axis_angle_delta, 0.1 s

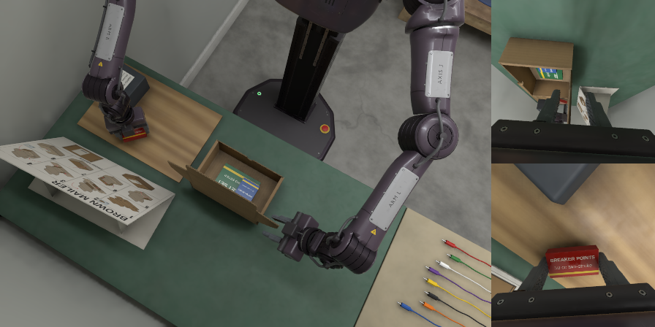R 540 -344 836, 0 0 -100, -73 68 0, 74. L 597 184 956, 0 -71 -71, 100 0 0, 40. Base. Camera 773 167 1974, -27 -13 -95, -51 86 3

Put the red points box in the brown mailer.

right position: 0.0 0.1 3.8; rotation: 0.94 -0.29 0.18 0.1; gripper: 7.2
left position: 0.0 0.0 0.0
base: 0.0 0.0 0.0
